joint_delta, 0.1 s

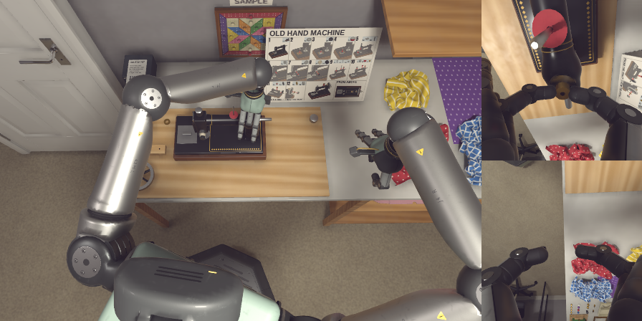R joints 142 33 -133 95 -77 40 113, 544 -270 379, 0 0 -100, 89 45 0, 30, tips 0 -25 129, 23 102 129, 0 23 131, -23 103 129. L joints 114 10 -128 70 -65 34 -21, 644 114 218, -1 -1 -100, 99 17 -1, 12, tips 0 17 129, 23 -88 141, 0 -13 130, -23 -88 140. Torso joints 760. Base. Camera 154 -66 1199, 31 14 -94, 40 -92 -1

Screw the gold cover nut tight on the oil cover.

R500500500500500500500501t500500500i500501500m500500500r500500500 L508502490512514502275488t500494497i500503501m500509496r500507504 B500500500
